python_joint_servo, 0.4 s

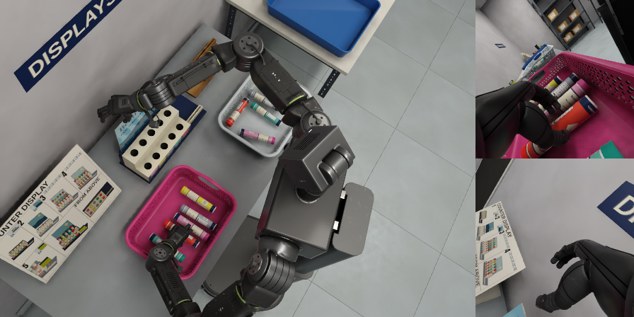R joints 92 39 -95 95 52 -44 50, 647 -91 420, 28 10 -95, 87 38 30, 54, tips 12 6 105, 20 73 105, 5 73 105, -8 34 56, -18 33 50. L joints 22 41 -63 85 102 -54 -95, 331 110 53, -7 -23 -97, 26 94 -24, 34, tips 13 -16 104, 20 -63 106, 5 -63 105, -9 -33 56, -18 -32 50. Torso joints 909. Base. Camera 262 392 1641, -1 -38 -93, -94 -31 14
right.servo_j([1.613, 0.683, -1.655, 1.658, 0.906, -0.775, 0.873])
right.gripper.move(0.054)
right.move_thumb(0.012, 0.006, 0.105)
right.move_index(0.020, 0.073, 0.105)
right.move_middle(0.005, 0.073, 0.105)
right.move_ring(-0.008, 0.034, 0.056)
right.move_little(-0.018, 0.033, 0.050)
left.servo_j([0.393, 0.722, -1.099, 1.479, 1.787, -0.948, -1.667])
left.gripper.move(0.034)
left.move_thumb(0.013, -0.016, 0.104)
left.move_index(0.020, -0.063, 0.106)
left.move_middle(0.005, -0.063, 0.105)
left.move_ring(-0.009, -0.033, 0.056)
left.move_little(-0.018, -0.032, 0.050)
torso.move(0.909)
base.move(0.000, 0.000, 0.000)

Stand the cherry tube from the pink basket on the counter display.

right.move_thumb(0.013, 0.006, 0.105)
right.move_middle(0.005, 0.073, 0.106)
right.move_ring(-0.009, 0.034, 0.056)
right.move_little(-0.018, 0.033, 0.051)
left.servo_j([0.385, 0.694, -1.100, 1.434, 1.786, -0.944, -1.696])
left.move_index(0.020, -0.063, 0.105)
